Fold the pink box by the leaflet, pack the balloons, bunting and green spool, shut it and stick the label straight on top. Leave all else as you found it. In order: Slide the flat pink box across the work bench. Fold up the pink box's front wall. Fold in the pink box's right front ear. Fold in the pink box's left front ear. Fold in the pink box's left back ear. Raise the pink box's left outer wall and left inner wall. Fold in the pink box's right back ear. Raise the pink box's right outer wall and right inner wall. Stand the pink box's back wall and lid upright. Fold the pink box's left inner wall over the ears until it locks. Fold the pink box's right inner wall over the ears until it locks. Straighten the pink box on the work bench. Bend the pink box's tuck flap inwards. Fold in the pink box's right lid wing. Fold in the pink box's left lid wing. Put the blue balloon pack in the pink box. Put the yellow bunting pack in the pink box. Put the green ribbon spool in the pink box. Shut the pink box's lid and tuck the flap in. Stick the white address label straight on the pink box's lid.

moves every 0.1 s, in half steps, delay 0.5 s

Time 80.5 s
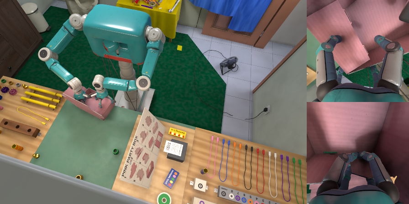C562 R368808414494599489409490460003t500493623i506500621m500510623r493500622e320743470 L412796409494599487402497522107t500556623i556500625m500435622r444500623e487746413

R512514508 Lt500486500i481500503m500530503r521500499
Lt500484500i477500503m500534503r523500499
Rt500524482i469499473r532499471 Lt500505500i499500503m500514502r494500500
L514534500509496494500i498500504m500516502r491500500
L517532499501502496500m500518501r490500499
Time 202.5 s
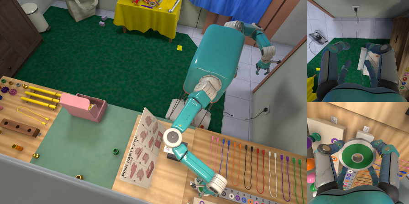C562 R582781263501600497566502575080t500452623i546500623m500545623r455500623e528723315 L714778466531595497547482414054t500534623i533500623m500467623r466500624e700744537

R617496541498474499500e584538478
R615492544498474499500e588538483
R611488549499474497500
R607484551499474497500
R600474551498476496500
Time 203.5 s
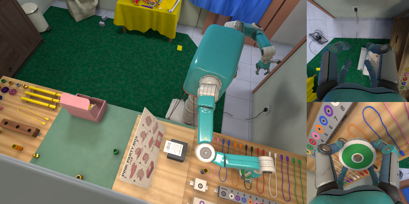C562 R645778284505600495523504597080t500452623i546500623m500545623r455500623e571735301 L714778465531595497547482414054t500534623i533500623m500467623r466500624e700744537

R538398544497474498500e540416493
R534392544499474497500e542410499
R532388542499474497500e541406503
R530396539498476499500e537414510 Le500502500
R517434525498486499500e523446508
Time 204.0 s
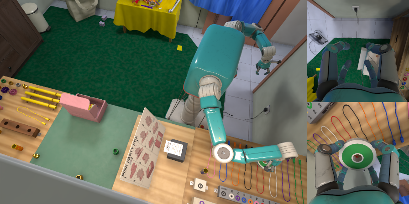C562 R666763297508599494500506600080t500452623i546500623m500545623r455500623e591728299 L714778465531595497547482414054t500534623i533500623m500467623r466500624e700744537

R505478511
hold
hold
hold
R499502502500498500500 B497500500
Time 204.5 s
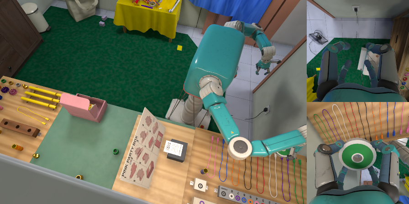C562 R675734309510599494476509597080t500452623i546500623m500545623r455500623e601704300 L714778465531595497547482414054t500534623i533500623m500467623r466500624e700744537

B491500500
R494500501500500500500 B484500501
B477500504
B471500506
B465499507
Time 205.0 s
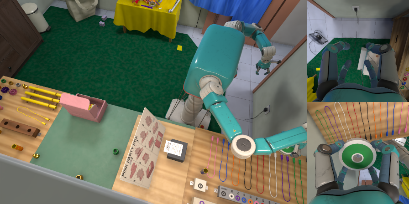C562 R676731310511599494475509596080t500452623i546500623m500545623r455500623e602702300 L714778466531595497547482414054t500534623i533500623m500467623r466500624e700744537

B459499508
B453499508
B448499509
B444499509
B439499509
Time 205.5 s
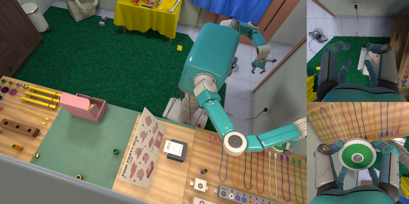C562 R666731314510599494475509596080t500452623i546500623m500545623r455500623e592702304 L705778469531595497547482413054t500534623i533500623m500467623r466500624e692744541

B436499509
B433499508
Ri485501498m501486498r513501498 B430499508
Ri485501498m501486498r513501498 B428499508
Ri485501498m501486498r513501498 B427499508
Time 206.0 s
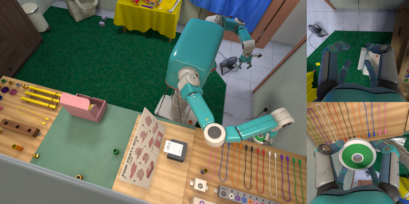C562 R644731325510599494473509596080t500452623i546500623m500545623r455500623e570702315 L681778481530595498548482414054t500534623i533500623m500467623r466500624e666744553

Ri485501498m501486498r513501498 B428499508
Ri485501498m501486498r513501498 B428499508
Ri485501498m501486498r513501498 B428499508
Ri485501498m501486498r513501498 B429499507
Ri485501498m501486498r513501498 B431499507
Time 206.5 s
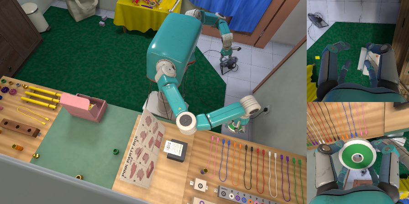C562 R612731341510599494472509595080t500452623i546500623m500545623r455500623e539702330 L647778498531595498549482415054t500534623i533500623m500467623r466500624e631744569

Ri485501498m501486498r513501498 B434499507
Ri485502498m501486498r513502498 B438499506
Ri485502498m501486498r513502498 B442499506
Ri485502498m501486498r513502498 B446499505
Ri485502498m501486498r513502498 B451500504
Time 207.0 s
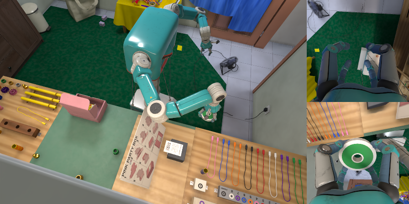C562 R578731358511599494470509595080t500452623i546500623m500545623r455500623e505702345 L610778515531595499551482416054t500534623i533500623m500467623r466500624e593744586

Ri485502498m501486498r513502498 B456500504
Ri485502498m501486498r513502498 B461500504
Ri485502498m501486498r513502498 B468500504
Ri485502498m501486498r513502498 B474500504
Ri485502498m501486498r513502498 B481500504
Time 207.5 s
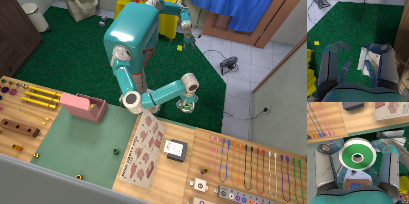C562 R549731371511599494468509594080t500452623i546500623m500545623r455500623e477702357 L579778529531595499552482417054t500534623i533500623m500467623r466500624e560744600

Ri485502498m501486498r513502498 B488500503
Ri485502498m501486498r513502498 B494500502
Ri485502498m501486498r513502498 B498500499
Ri485502498m501486498r513502498 B500500493
Ri485502498m501486498r513502498 B501500484
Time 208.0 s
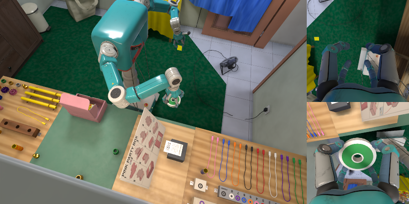C562 R532731379511599494468509594080t500452623i546500623m500545623r455500623e459702364 L560778537531595499553482417054t500534623i533500623m500467623r466500624e541744607

Ri485502498m501486498r513502498 B501500473
R496500499i485502498m501486498r513502498 B500500464
R496500499i485502498m501486498r513502498 L498500499 B500498459
Ri485502498m501486498r513502498 B500497455
Ri485502498m501486498r513502498 L501504498 B501496449
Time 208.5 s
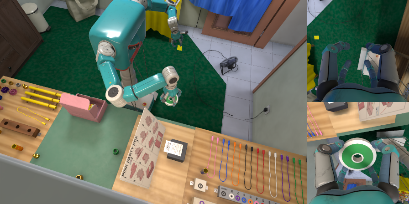C562 R529731380511599494468509594080t500452623i546500623m500545623r455500623e456702365 L557778538531595499553482417054t500534623i533500623m500467623r466500624e538744609

R498502499i485502498m501486498r513502498 B501494443
Ri485502498m501486498r513502498 L498502499 B500493439
Ri485502498m501486498r513502498 B500491437
Ri485502498m501486498r513502498 B500488431
Ri485502498m501486498r513502498 B501486426
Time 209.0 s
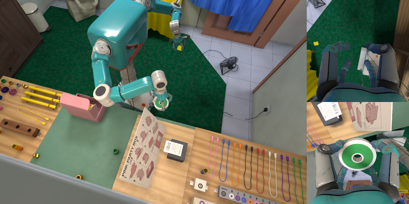C562 R513731372510599493480509597080t500452623i546500623m500545623r455500623e439702366 L560778525530595495542482411054t500534623i533500623m500467623r466500624e550744597

Rt500509499i485502498m501486498r513502498 B502484423
R497502501i485502498m501486498r513502498 B502482421
Ri485502498m501486498r513502498 L499502497 B503480422
Ri485502498m501486498r513502498 B504477420
Ri485502498m501486498r513502498 B504475423
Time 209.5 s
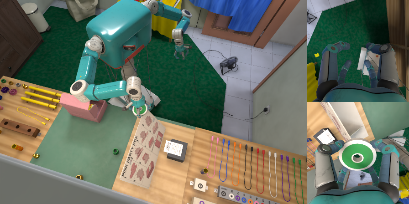C562 R481731362508599491503509600080t500452623i546500623m500545623r455500623e408702373 L563778500529595489521482404054t500534623i533500623m500467623r466500624e570744572

Ri485502498m501486498r513502498 B503472432
Ri485502498m501486498r513502498 L502502504 B503470431
R499500502i485502498m501486498r513502498 B503467429
Ri485502498m501486498r513502498 B502464435
Ri485502498m501486498r513502498 B501462439
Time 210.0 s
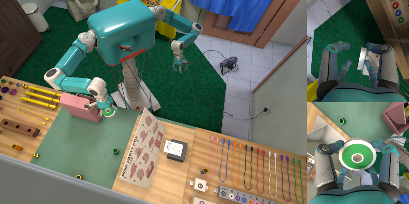C562 R435731360505599489534509594080t500451623i546500623m500545623r455500623e369702394 L556778465523595480489482402054t500534623i533500623m500467623r466500624e586744531

Ri485502498m501486498r513502498 B501459443
Ri485502498m501486498r513502498 B501456450
R499504497i485502498m501486498r513502499 B501454455
Ri485502498m501486498r513502499 B500452459
Ri485502498m501486498r513502499 B500450467
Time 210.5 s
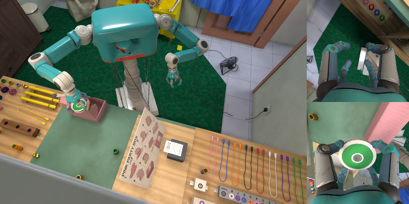C562 R394732370502599488561509579080t500451623i546500623m500545623r455500623e342702422 L541778433516595474460483410054t500534623i533500623m500467623r466500624e590744488

R501502498i485502498m501486498r513502498 B499448472
Ri485502498m501486498r513502498 B499446476
Ri485502498m501486498r513502498 B498445483
Ri485502498m501486498r513502498 B497443491
Ri485502498m501486498r513502498 B496442493
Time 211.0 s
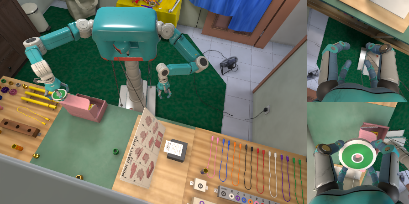C562 R363731387498599488579509560080t500451623i546500623m500545623r455500623e326702451 L522778410509595471438482424054t500534623i533500623m500467623r466500624e583744450

Ri485502498m501486498r513502498 L502500504 B496442489
Ri485502498m501486498r513502498 B496442492
Ri485502498m501486498r513502498
Ri485502498m501486498r513502498 L502504501
R503500502i485502498m501486498r513502498
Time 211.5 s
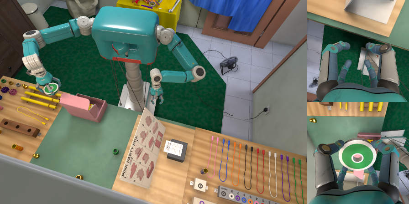C562 R350732396497599488586509551080t500451623i546500623m500545623r455500623e322702465 L510778400506595470429483432054t500534623i533500623m500467623r466500624e576744433

Ri485502498m501486498r513502498
Ri485502498m501486498r513502499
Ri485502498m501486498r513502499
Ri485502498m501486498r513502499
Ri485502498m501486498r513502498
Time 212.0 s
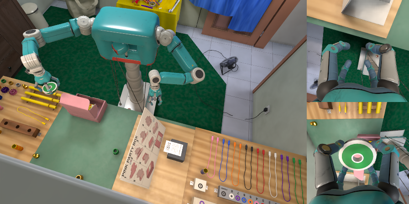C562 R348732397497599488587509549080t500451623i546500623m500545623r455500623e321702467 L509778398505595470428483433054t500534623i533500623m500467623r466500624e575744430

Ri485502498m501486498r513502498
Ri485502498m501486498r513502498 B500500500
R519512522i485502498m501486498r513502498
R547528552i485502498m501486498r513502498
R557534588i485502498m501486498r513502498 L494500501
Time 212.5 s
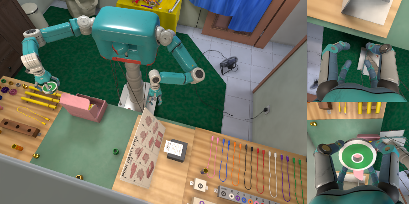C562 R347731399496599488587509548080t500451623i546500623m500545623r455500623e321702468 L508778398505595470427482434054t500534623i533500623m500467623r466500624e574744429

R562536596i485502498m501486498r513502498 L495496508498502499500
R567546570i485502498m501486498r513502498
R566558546i485502498m501485498r513502498 L504504498500500500500
R561570528i485502498m501485498r513502499
R558580514500498500500i485502498m501486498r513502499
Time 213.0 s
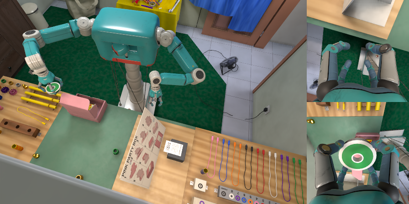C562 R353735401496599489587509549080t500451623i546500623m500545623r455500623e319703469 L508779397505595470428483433054t500534623i533500623m500467623r466500624e575744429

R552588494i485502498m501486498r513502499
R550596475i485502498m501485498r513502498 L502502501
R540598461i485502498m501485498r513502498
R526592453i485502498m501485498r513502498 L502502501500498500500
R512588441i485502498m501485498r513502498
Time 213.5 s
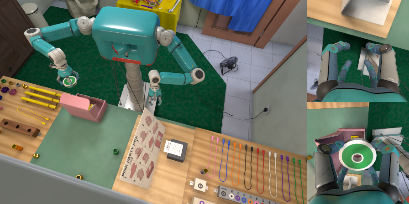C562 R369748421496599489587509548080t500451623i546500623m500545623r455500623e317708475 L508778398505595470427483434054t500534623i533500623m500467623r466500624e574744428

R501584429i485502498m501485498r513502498
R498562444i485502498m501485498r513502498
R499528476i485502498m501485498r513502498
Ri485502498m501485498r513502499
Ri485502498m501485498r513502499
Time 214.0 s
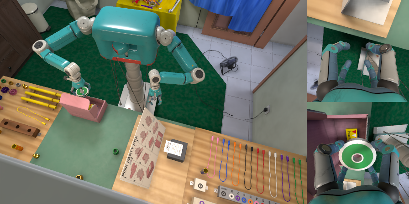C562 R381773413496599489587509549080t500451623i546500623m500545623r455500623e325724464 L508778398505595469427482434054t500534623i533500623m500467623r466500624e574744429

R499500502i485502498m501485498r513502499
Ri485502498m501485498r513502498
R501506503i485502498m501485498r513502498
R503530502i485502498m501485498r513502498
R504554501i485502498m501485498r513502498
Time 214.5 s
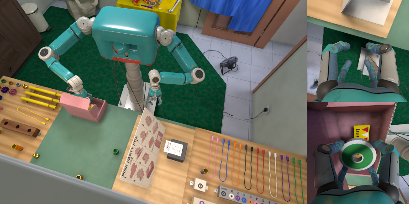C562 R381785402496599488587509549080t500451623i546500623m500545623r455500623e331731459 L508778398505595469427482433054t500534623i533500623m500467623r466500624e574745428

R503562499i485502498m501485498r513502498
R500556500i485502498m501485498r513502498
R500544500i485502498m501485498r513502498
R501532503500498500500t500506500i490502499m501490499r509502499
R499518502t500502500i497500500m500497500r503500500
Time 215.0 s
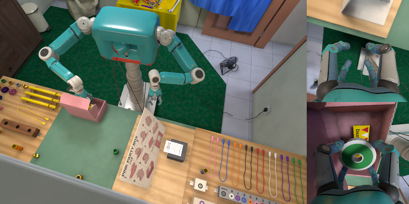C562 R381788402497599488587509549080t500451623i546500623m500545623r455500623e331732459 L508778398505595469427482434054t500534623i533500623m500467623r466500624e574745428

Rt500499500i501500500m500501500r499500500
Rt500498500i502500500m500502500r498500500
Rt500497500i503500500m500503500r497500500
Rt500496500i505500500m500505500r495500500
Rt500493500i508500500m500509500r491500500
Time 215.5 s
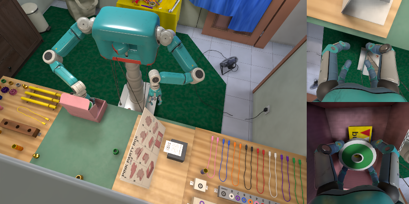C562 R381801402497599488586509550080t500451623i546500623m500545623r455500623e333739460 L508778398505595469427482434054t500534623i533500623m500467623r466500624e574745428

R502500501t500496500
Rm500505500
hold
hold
hold
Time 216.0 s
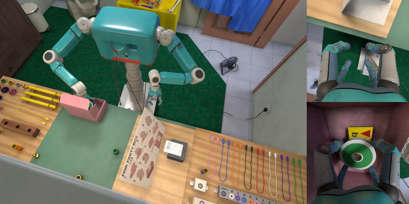C562 R381801402497599488586509550087t500448623i549500623m500549623r452500623e333739460 L508778398505595470427482434054t500534623i533500623m500467623r466500624e574745428

hold
hold
hold
hold
hold
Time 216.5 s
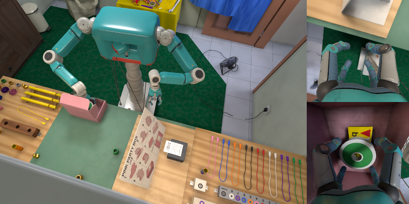C562 R381801402497599488586509550098t500444623i555500623m500556623r444500623e333739460 L508778398505595469427482434054t500534623i533500623m500467623r466500624e574745428

hold
R501474503 L464500493499522509500t500505500i505500500m500495500r495500500e494480484
R501446506t500502500i498500500m500498500r502500500 L428500486497544515500t500506500i507500500m500494500r494500500e483480475
R499428509499500497500 L412500481496550517500i506500500e472496474
R496422517501496496500 L408500480495550518500
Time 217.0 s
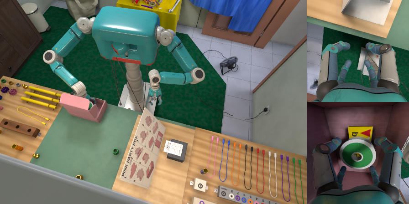C562 R381801402497599488586509550098t500444623i556500623m500556623r444500623e333739460 L508778398505595469427482434054t500534623i533500623m500467623r466500624e574745428

R485414533498486489500e458444532 L403500480492552519500
R473410549497476483500 L404500478491550521500
R464406558493472481500 L400500477490548519500
R465406554492472480500 L397500478487548520500
R461404541493474478500 L396500477484546521500
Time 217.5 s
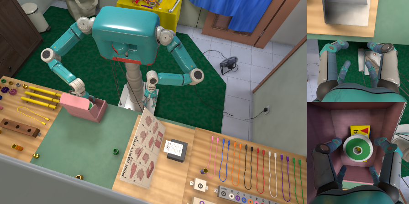C562 R382792403497599488586508550096t500445623i555500623m500555623r445500623e331734460 L495778395489594469415475454063t500538623i538500623m500462623r462500624e571742424

R455404528494476477500 L394502476481544521500
R447418501495484468500 L392500475477542523500
R438438474499492461500 L392502475476540522500
R435460450500502457500 L391502474473536523500
R436482437500508457500 L394504476472532520500
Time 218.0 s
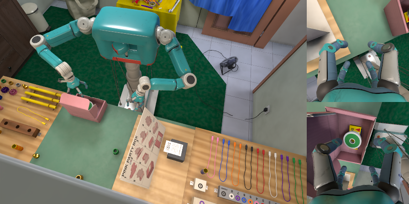C562 R375767415514598485575499566094t500446623i554500623m500554623r446500623e317718476 L467778388459587473410457499065t500539623i539500623m500461623r461500624e558746418

R436498429497514457500 L405506481478520515500
R437504428495518461500 L421508489488510507500
R439510429493520464500 L453506495
R451516432492520468500 L486504500
R492526447493514481500 L501502503499500502500
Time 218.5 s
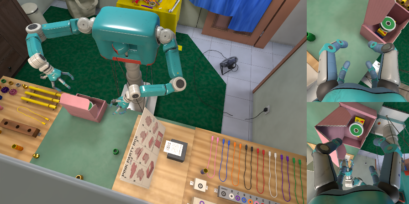C562 R361746412545588484564480574094t500446623i554500623m500554623r446500623e313710488 L437778381434571477427445541065t500539623i539500623m500461623r461500624e541749414

R530532465
R530524484
R512508496500502500500
hold
hold
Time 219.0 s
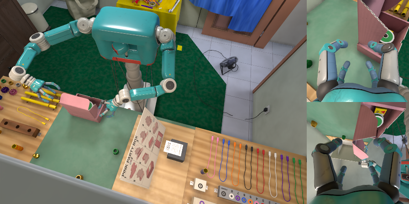C562 R346746391570566472564460566094t500446623i554500623m500554623r446500623e317721478 L420779377427565478436446554065t500539623i539500623m500461623r461500624e528749412

hold
hold
R501502503
R501502506
hold
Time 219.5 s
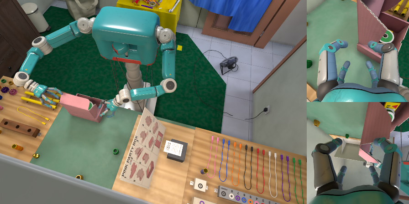C562 R350750386571563469564459564094t500446623i554500623m500554623r446500623e319724475 L420779378427564478436446555065t500539623i539500623m500461623r461500624e528750413

hold
hold
R510516514 L488502507
R519530526496500502500 L477506513
R524528537491500503500 L477510521
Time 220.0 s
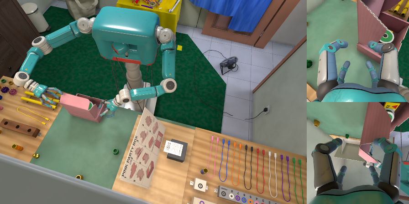C562 R350751387571563469565459564094t500446623i554500623m500554623r446500623e318724476 L420779378427564478436446555065t500539623i539500623m500461623r461500624e528750413

R527520539483502503500 L485514526
R529520543477500506500 L493518529
R523524546473500509500 L497520527
R518528545473500509500 L501522524
R516532544476500508500 L504524524t500501500
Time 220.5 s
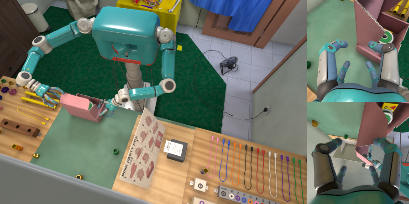C562 R352754389571563469565460565094t500446623i554500623m500554623r446500623e317726479 L418779379427564478436446555065t500539623i539500623m500461623r461500624e526750413

R514534540481500507500 L506524520
R510536535487500506500 L506528516
R507536529496502507500 L504532508
R507530522505504511500 L504538498
R509518515516506515500r503500500 L502544489
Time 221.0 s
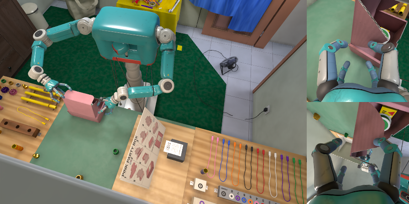C562 R358760400567559455567477571094t500446623i554500623m500554623r446500623e313727497 L416784385427564478436446554065t500539623i539500623m500461623r461500624e525754415

R511510509525510521500r504500501 L501548484
R510506507528512523500 L499550487
R507506507528512523500r504500501 L500544493
R506506506527512525500 L500528500
R506506506525512524500r506500501 Lt500498500
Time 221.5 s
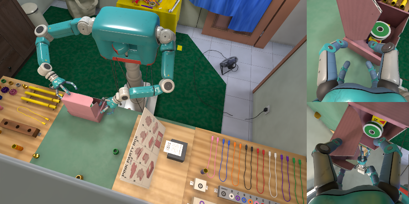C562 R361768409562560449569488571094t500446623i554500623m500554623r444500623e312726506 L417791388427564478436446555066t500540623i539500623m500461623r461500624e526758418

R503506502517508514500
R500506500507504504500r506500501 L500510500t500496500
Rr506500500 Lt500495500
Rr506500500
R500500500 Lt500494500
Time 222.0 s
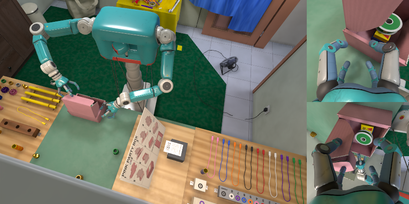C562 R362770411543581460579489561094t500446623i554500623m500554623r444500623e311717499 L417801386426563478437445555068t500542623i539500623m500461623r461500624e524761420

R498482496504500498500
R496464492506500494500 L502508501501500498500t500494500
R494458487507500493500 L511498502508494503500t500494500
R492460483507498493500r502500500 L518486502515486510500t500494500
R493472478508498491500r500500501 L516478501521482516500
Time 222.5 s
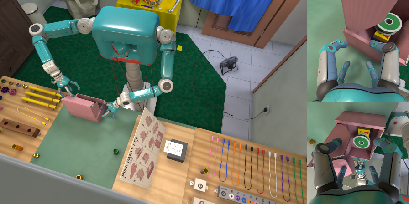C562 R363771412536586464582490557094t500446623i554500623m500554623r447500623e312717496 L417801386426563478437445554068t500542623i539500623m500461623r461500624e525761420

R491482473510500492500 L512478500523482520500t500501500
R489490466511500490500r499500500 L502482501523482520500t500503500
R488496461514500490500r499500500 L497486501525480521500t500504500
R488498461514500490500r498500500 L494488501525480521500
R490498465512498489500r498500500 L496490502525480521500
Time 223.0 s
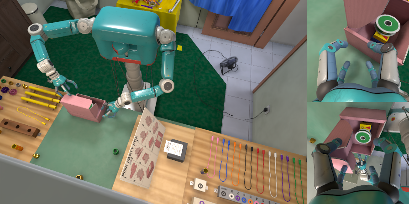C562 R361762409540586468581484557094t500446623i554500623m500554623r450500623e312715493 L419800386424561478437439548063t500537623i539500623m500461623r461500624e527762422

R494500480 L495490504525480521500
R499500494503500499500 L494490506525480521500
L491490506523480520500
L491496506520482518500
L489510505513488513500
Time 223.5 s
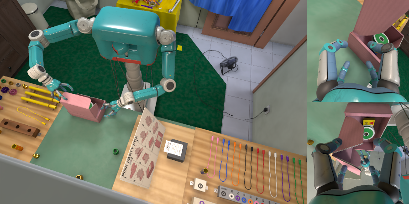C562 R359759400548585478578470555094t500446623i554500623m500554623r448500624e315718482 L419795386417551476444420521065t500539623i539500623m500461623r461500624e529768428

L489526505
L493530503
L498528503500500500500
L501524503
L502524501
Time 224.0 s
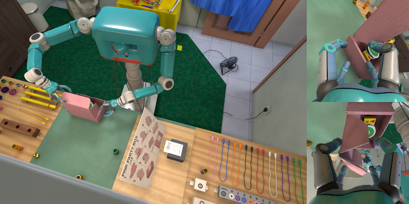C562 R358758397550585482577466554094t500446623i554500623m500554623r447500624e317719478 L417792387414541471459409493065t500540623i539500623m500461623r461500624e526776437

hold
Lr497500501
hold
hold
R499504497 Lr496500501
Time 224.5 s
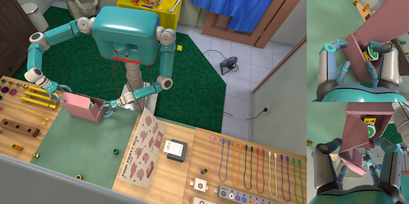C562 R358758397550585482577466554094t500446623i554500623m500554623r447500624e317719478 L415795387412537470464407490066t500540623i539500623m500461623r462500623e525777439

hold
hold
R498502499 Lr495500501
hold
hold
